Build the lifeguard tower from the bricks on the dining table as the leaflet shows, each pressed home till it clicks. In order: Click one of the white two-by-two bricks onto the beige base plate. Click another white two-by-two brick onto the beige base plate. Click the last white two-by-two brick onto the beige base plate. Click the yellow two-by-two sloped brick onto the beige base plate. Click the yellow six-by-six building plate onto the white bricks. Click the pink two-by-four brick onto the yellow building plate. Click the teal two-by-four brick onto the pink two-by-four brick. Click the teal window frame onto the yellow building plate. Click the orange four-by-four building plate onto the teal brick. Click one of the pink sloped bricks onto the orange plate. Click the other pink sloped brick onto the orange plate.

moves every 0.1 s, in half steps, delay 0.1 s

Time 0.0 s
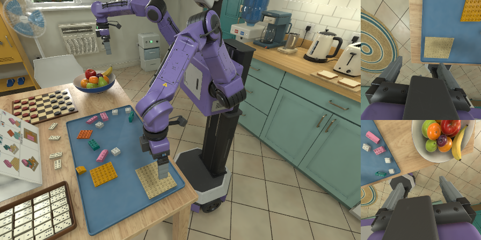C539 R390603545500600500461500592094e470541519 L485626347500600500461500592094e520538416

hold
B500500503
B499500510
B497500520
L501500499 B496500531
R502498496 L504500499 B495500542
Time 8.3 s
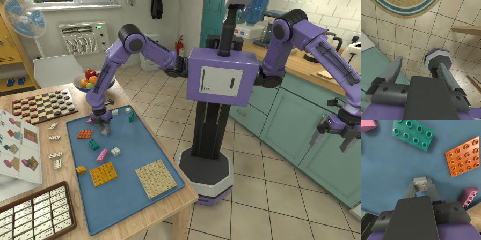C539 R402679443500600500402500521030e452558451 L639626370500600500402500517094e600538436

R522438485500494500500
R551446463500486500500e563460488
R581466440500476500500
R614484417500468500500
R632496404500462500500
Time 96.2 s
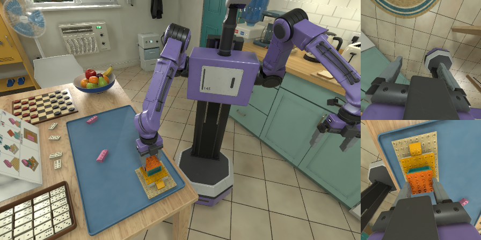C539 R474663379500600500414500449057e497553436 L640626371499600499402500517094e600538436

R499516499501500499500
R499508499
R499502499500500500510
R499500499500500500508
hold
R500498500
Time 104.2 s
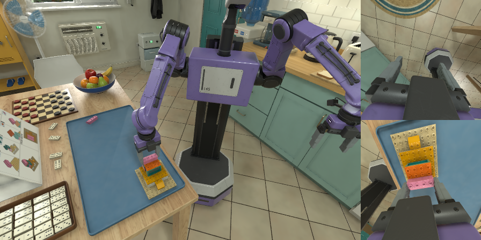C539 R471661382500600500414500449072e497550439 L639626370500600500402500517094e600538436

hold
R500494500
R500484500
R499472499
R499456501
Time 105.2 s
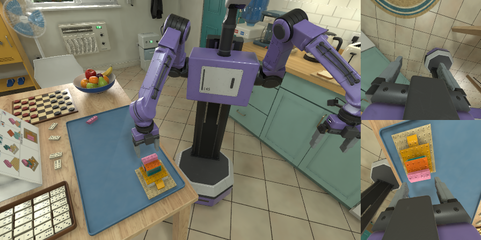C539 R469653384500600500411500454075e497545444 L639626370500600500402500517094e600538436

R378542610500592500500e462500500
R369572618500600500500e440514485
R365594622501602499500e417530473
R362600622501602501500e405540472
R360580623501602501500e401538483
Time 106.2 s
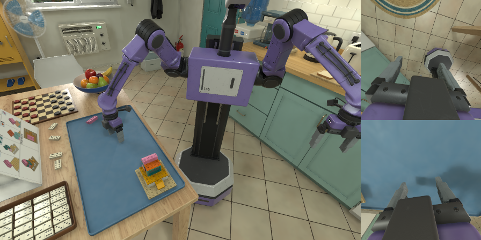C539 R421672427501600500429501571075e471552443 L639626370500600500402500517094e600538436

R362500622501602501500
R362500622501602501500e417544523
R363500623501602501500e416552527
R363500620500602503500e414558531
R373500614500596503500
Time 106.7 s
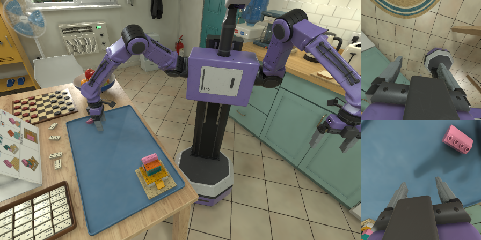C539 R394672450501600500490500599075e454559448 L639626370500600500402500517094e600538436

R388500600501584501500
R417500575501562501500
R448500547501540501500
R474498522
hold
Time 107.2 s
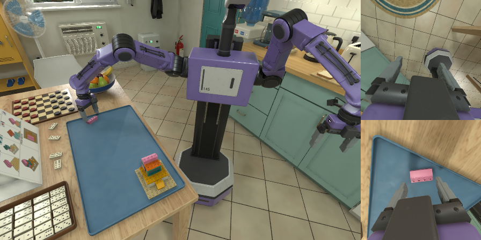C539 R374672468501600500541500591075e441568454 L639626370500600500402500517094e600538436

hold
hold
hold
R500506500
R500512500
R500526500
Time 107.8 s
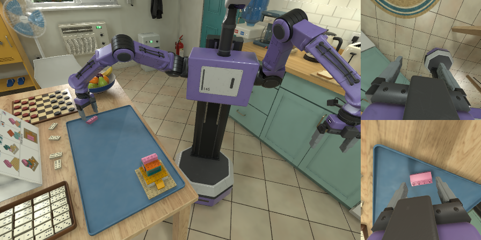C539 R373672469500600500544500590075e440569455 L639626370500600500402500517094e600538436

R500538500
R500542500
R501538501
R500524500
R500512500499500501476
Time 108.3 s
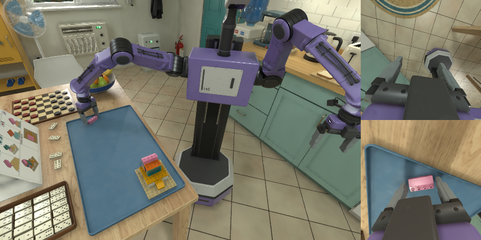C539 R373679469500600500544500590075e438573455 L639626370500600500402500517094e600538436

hold
hold
hold
R500498500
R501488499
R506472495500496500500
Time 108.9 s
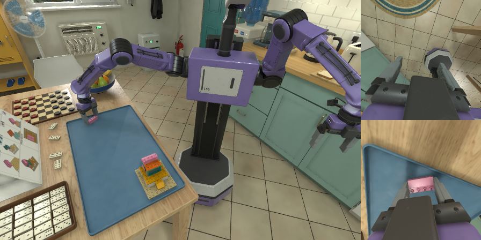C539 R373680469500600500544500590062e438573456 L639626370500600500402500517094e600538436

R523436481500484500500
R545402460500468500500e563428474
R576376432501446499500
R605368407501426499500
R624388389501412499500
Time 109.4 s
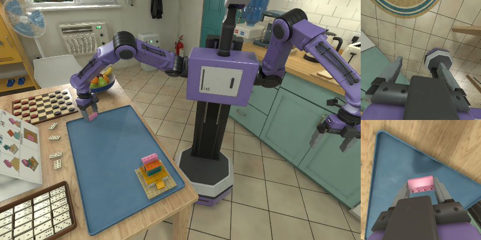C539 R378668464499600499533501595062e445563453 L639626370500600500402500517094e600538436

R634416382500406497500
R637452380500404497500e624440480
R637476380500402497500
R637492377501402499500
R637498377501400499500
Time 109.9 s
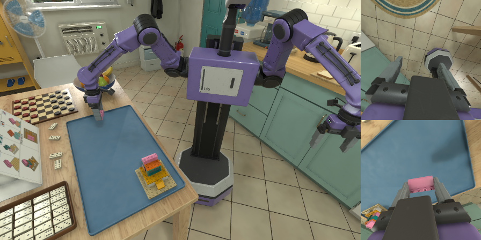C539 R402652442499600499474500597062e470548448 L639626370500600500402500517094e600538436

R638500375501400499500
R638500375501400499500e582488494
R638502375500402497500e577492494
R638502375499402499500e571498494
R638502375499402499500e562502493
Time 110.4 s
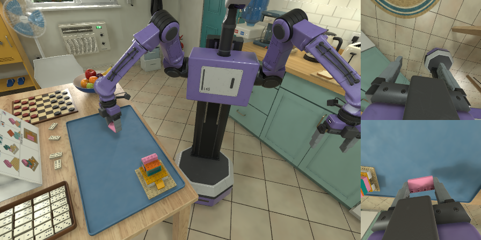C539 R428652419499600500421499561062e487544446 L639626370500600500402500517094e600538436

R638500375499402499500e555506492
R638500375499400499500
R640500377500400497500e529510487
R638502378501402499500e515514483
R632500381501406499500e511518479
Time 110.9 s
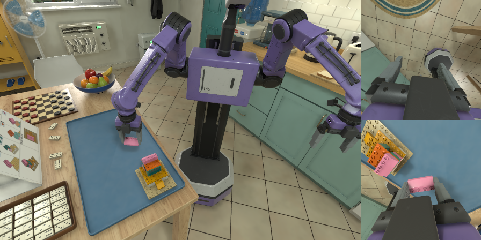C539 R453652395500600500400500501062e498545444 L639626370500600500402500517094e600538436

R613500399499420499500e502520479
R589500419499436499500e491516481
R558504448499460499500e485512487
R531508471499478499500e486508491
R512508489
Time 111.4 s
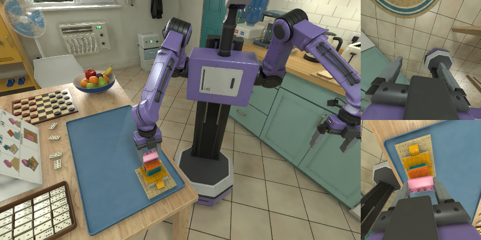C539 R474652377500600501412500452062e498548440 L639626370500600500402500517094e600538436

hold
hold
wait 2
R500502500
R501504499
R501512499
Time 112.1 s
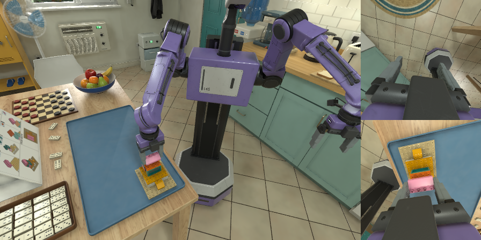C539 R475653375500600500414500448062e497549440 L639626370500600500402500517094e600538436

R501518499
R500526500
R500528500
R499526501
R499522501
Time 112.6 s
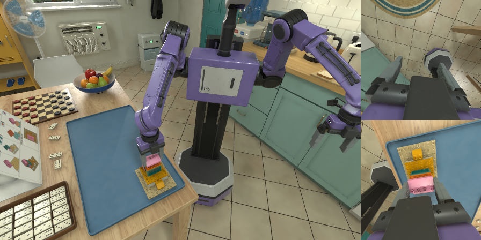C539 R476657375500600500414500448062e497551438 L639626370500600500402500517094e600538436

R499516501
R499514501
R500520500
R500526500
R500528500
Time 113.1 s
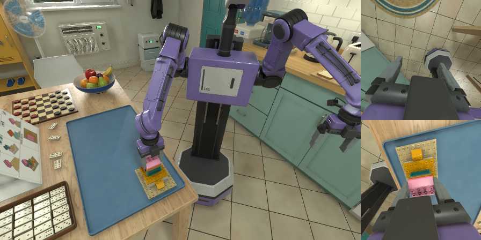C539 R475660375500600500414500448062e497552437 L639626370500600500402500517094e600538436

R500532500
hold
hold
hold
R500520500
R500514500
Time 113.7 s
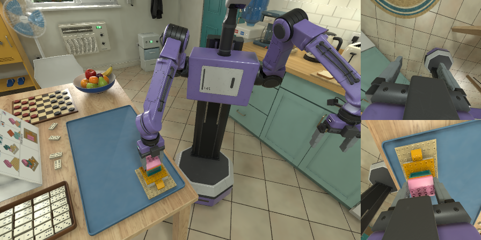C539 R475661375499600499414499448062e496553436 L639626371500600499402500517094e600538436

R500506500
R500502500501500499510
R500500500501500499508
hold
R501486501
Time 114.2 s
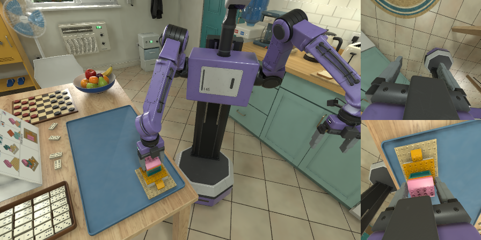C539 R475661375500600500414500448070e496553436 L639626370500600500402500517094e600538436

R501476501
R500450500
R500420503
R501392513e517450553
R506376533500500500524
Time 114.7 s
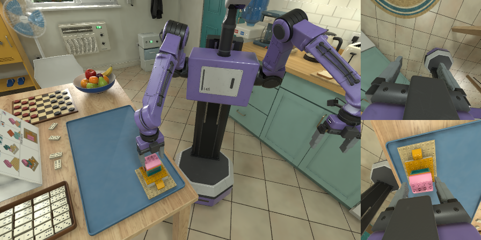C539 R475651376500600500414500448070e497548441 L639626370500600500402500517094e600538436

R512384565
R517404594
R516438595
R513466578
R507488548
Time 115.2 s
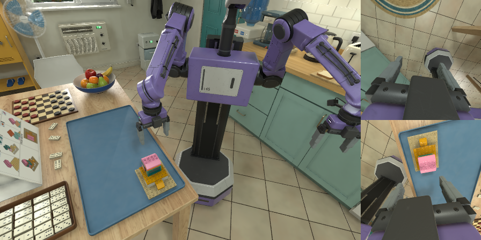C539 R478634388500600499414500448094e501538456 L639626370500600500402500517094e600538436

hold
hold
hold
hold
hold
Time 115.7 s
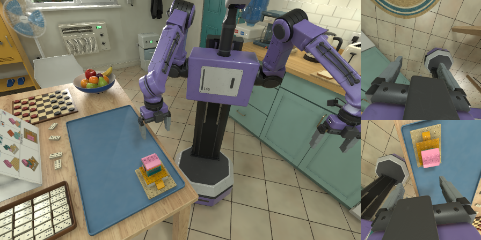C539 R478633392500600500414500448094e502535461 L639626370500600500402500517094e600538436

hold
hold
hold
hold
hold
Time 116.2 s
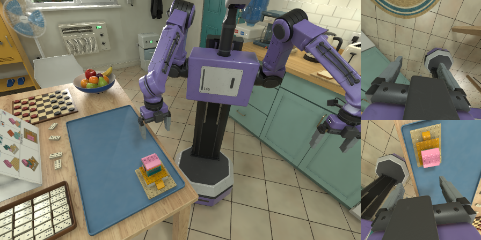C539 R478633393500600500414500448094e502535460 L639626370500600500402500517094e600538436

done
